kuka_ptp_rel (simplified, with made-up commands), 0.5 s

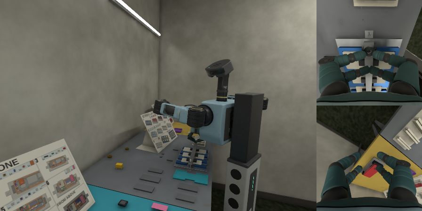R joints 78 117 -72 127 93 -84 -53, 314 -479 160, 16 -7 -99, 43 90 0, 34, tips 19 -25 131, 19 25 131, -19 25 131, -19 -25 131. L joints 94 3 -101 116 89 -78 141, 258 -63 63, 0 0 -100, -88 -48 0, 11, tips 19 14 110, 19 -14 109, -19 -6 108, -19 6 108. Torso joints 643. Base. Camera -434 984 521, 72 -68 -15, -69 -73 2

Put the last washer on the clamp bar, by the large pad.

R: GRIP(33.8)
L: PTP_REL {A1 -0.06, A2 0.53, A3 -0.23, A4 0.70, A5 -0.30, A6 0.12, A7 0.20}
L: GRIP(0.0)
L: SET_index({index_x 0.0, index_y -1.3, index_z 0.8})
